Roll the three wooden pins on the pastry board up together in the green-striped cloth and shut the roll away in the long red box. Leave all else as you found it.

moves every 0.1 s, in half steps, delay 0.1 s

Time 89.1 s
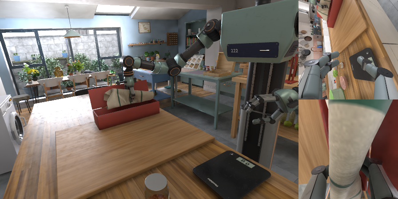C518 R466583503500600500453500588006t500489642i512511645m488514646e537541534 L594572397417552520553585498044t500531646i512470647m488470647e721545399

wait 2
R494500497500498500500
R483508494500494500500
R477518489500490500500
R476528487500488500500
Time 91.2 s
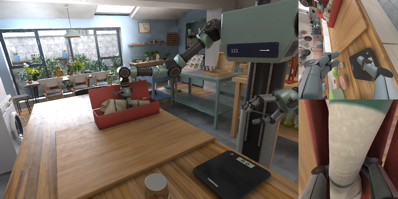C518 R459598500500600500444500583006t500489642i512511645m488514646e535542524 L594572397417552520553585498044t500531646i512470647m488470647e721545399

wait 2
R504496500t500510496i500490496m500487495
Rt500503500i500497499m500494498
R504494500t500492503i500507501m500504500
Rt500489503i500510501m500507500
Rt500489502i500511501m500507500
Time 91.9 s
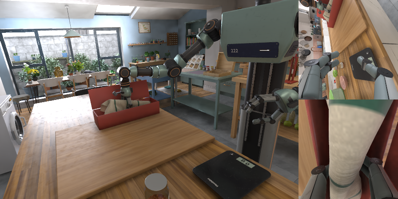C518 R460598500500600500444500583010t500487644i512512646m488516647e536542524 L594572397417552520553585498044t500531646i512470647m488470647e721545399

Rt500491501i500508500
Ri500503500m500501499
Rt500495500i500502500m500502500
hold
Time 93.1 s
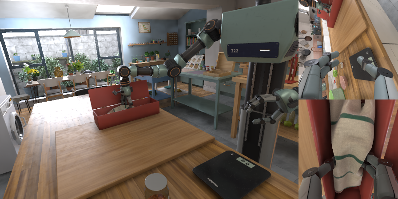C518 R460596500500600500445500584045t500468645i512530646m488529647e535541524 L594572397417552520553585498044t500531646i512470647m488470647e721545399

R502484500500502500500t500497500i500504500m500505500
R502484500500504500500t500497500i500504500
R502484502t500496500i500504500m500504500
R502486502t500495500i500505500m500505500
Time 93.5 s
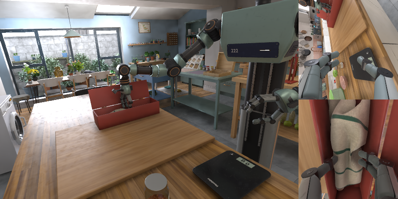C518 R460594500500600500448500585051t500465645i512533646m488533647e535541525 L594572397417552520553585498044t500531646i512470647m488470647e721545399

hold
R504494500
hold
hold
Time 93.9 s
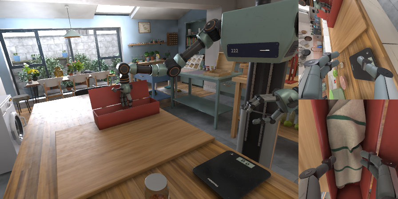C518 R460592500500600500448500585060t500461645i512538646m488538647e535541525 L594572397417552520553585498044t500531646i512470647m488470647e721545399

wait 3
R500500502
hold
R502498500
hold
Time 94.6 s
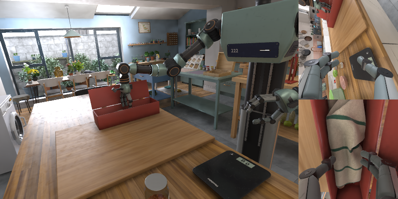C518 R460592500500600500448500585060t500461645i512538646m488538647e535541525 L594572397417552520553585498044t500531646i512470647m488470647e721545399

hold
R504482502
R506466501500496500500t500496500i500504500m500504500
R510458501500490502500t500488500i500513500m500513500
R516458502500484502500t500481500i500521500m500520500
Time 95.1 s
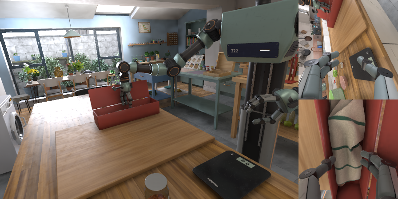C518 R460589500500600500447500585061t500460645i512538646m488539647e535540526 L594572397417552520553585498044t500531646i512470647m488470647e721545399

R526464501502474502500t500476500i500524500m500522500
R534470498504464504500t500475500i500525500m500521500
R540476499507456505500
R542482501507450507500m500511500
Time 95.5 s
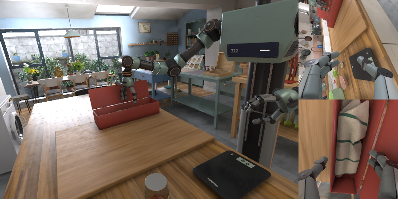C518 R465582500498600502432497574111t500435646i512564647m488562647e537542530 L594572397417552520553585498044t500531646i512470647m488470647e721545399

R541488505505448507500t500496500i500503500m500507500
R538494512505450507500
R536498516505448507500t500499500
R532500516503450508500
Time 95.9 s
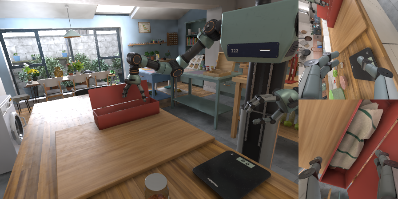C518 R473579501490599504410489543126t500425646i512574647m488574647e542545539 L594572397417552520553585498044t500531646i512470647m488470647e721545399

R532502516501450510500
R532502516501450510500
R532502516501450510500
R530504517499450510500
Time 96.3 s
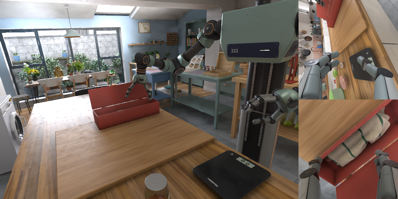C518 R479580504482598502402482507126t500425646i512574647m488574647e548542554 L594572397417552520553585498044t500531646i512470647m488470647e721545399

R528506515497456508500
R523506511497462506500
R517504508498472504500
R511500505498484502500
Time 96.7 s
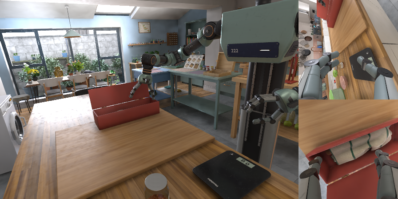C518 R485581507476597494407475474126t500425646i512574647m488574647e551528570 L594572397417552520553585498044t500531646i512470647m488470647e721545399

R506500501498492502500
hold
hold
hold
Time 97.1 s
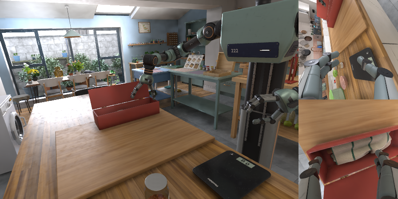C518 R486582508475596491409474467126t500425646i512574647m488574647e551522574 L594572397417552520553585498044t500531646i512470647m488470647e721545399

R502512502
R504526502
R504540500
R504550500
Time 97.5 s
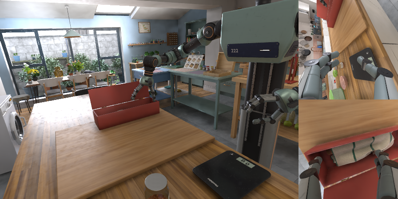C518 R486586508475596491409474467126t500425646i512574647m488574647e552525573 L594572397417552520553585498044t500531646i512470647m488470647e721545399

R504554500
R502550500500500502500
R502542498499500506500
R500528498497500510500
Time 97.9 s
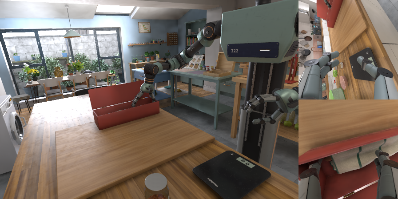C518 R486597507475596491410473467126t500425646i512574647m488574647e557536569 L594572397417552520553585498044t500531646i512470647m488470647e721545399

R498510498494500517500
R496494496493500523500
R496486496491500525500
R495484494491500525500m500500499
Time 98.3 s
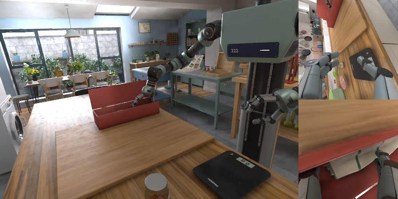C518 R485599507462591487414460469126t500424645i512574647m488574647e561536571 L594572397417552520553585498044t500531646i512470647m488470647e721545399

R495484493491500525500
R495486493491500525500t500501500
R495488494492500521500
R498492496494500515500
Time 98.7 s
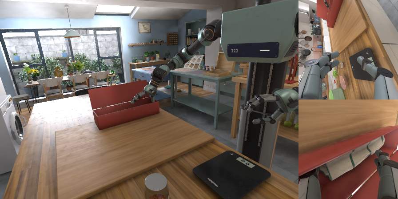C518 R483596505446582481423443472126t500424645i512574647m488574646e562530577 L594572397417552520553585498044t500531646i512470647m488470647e721545399

Rt500502501
R500496498
hold
hold
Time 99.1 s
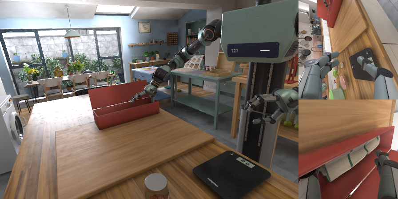C518 R482595505443579479426439473126t500425645i512574647m488574646e563529578 L594572397417552520553585498044t500531646i512470647m488470647e721545399

hold
hold
R506498503502500496500
R509496505505498491500
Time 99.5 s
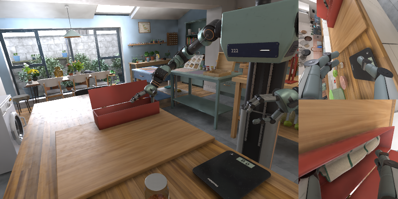C518 R482595505443579479425439473126t500425646i512574647m488574646e563529578 L594572397417552520553585498044t500531646i512470647m488470647e721545399

R507488507506498485500
R505476506508500481500t500504500i500496500m500495501
R500456504508500479500t500511500i500488500m500487501
R494436503507500477500t500511499m500488500
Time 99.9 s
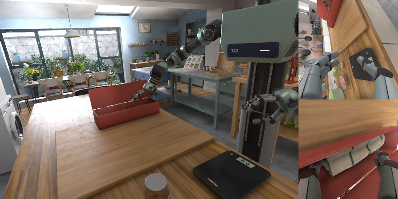C518 R484592506453586483419450470126t500428646i512571647m488572647e559525578 L594572397417552520553585498044t500531646i512470647m488470647e721545399

R491420505507500471500t500510499i500490499m500490499
R489414507506498467500t500507499i500490499m500490499
R487412510504498467500t500506500i500489500m500489500
R483410512501498472500t500506500i500488500m500488500
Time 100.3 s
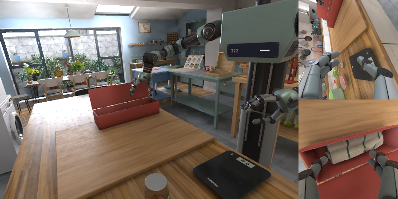C518 R481576507472595487411469467100t500440645i512557647m488557646e549513577 L594572397417552520553585498044t500531646i512470647m488470647e721545399

R479416512496496482500t500506500i500488500m500488500
R471420513493496493500t500507500i500488500m500488500
R463426512492498501500t500508500i500488500m500488500
R455432513488498503500t500508500i500488500m500488500
